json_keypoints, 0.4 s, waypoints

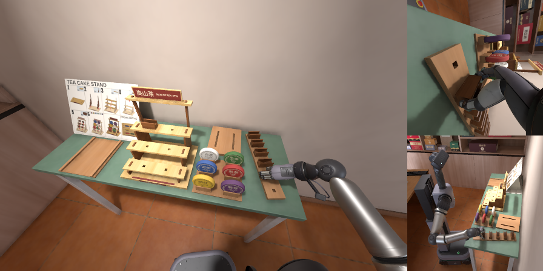R 393 -315 34, 50 -4 -87, 6 100 -1, 54, tips 13 7 104, 20 74 105, 5 74 105, -9 34 53. Base. Head -5 45. Camera 131 -10 558, 70 -6 -71, -9 -100 0
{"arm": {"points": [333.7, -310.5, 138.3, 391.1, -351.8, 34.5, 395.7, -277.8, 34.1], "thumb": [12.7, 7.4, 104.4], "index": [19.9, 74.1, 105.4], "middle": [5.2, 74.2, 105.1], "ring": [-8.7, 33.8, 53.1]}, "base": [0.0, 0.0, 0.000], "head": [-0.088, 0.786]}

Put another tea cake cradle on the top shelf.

{"arm": {"points": [335.3, -306.9, 166.4, 392.3, -341.1, 62.2, 396.7, -282.1, 62.0], "thumb": [15.7, 47.1, 93.4], "index": [18.0, 53.1, 103.4], "middle": [5.2, 53.2, 101.1], "ring": [-8.7, 33.8, 49.6]}, "base": [-0.1, 0.0, 0.000], "head": [-0.089, 0.786]}
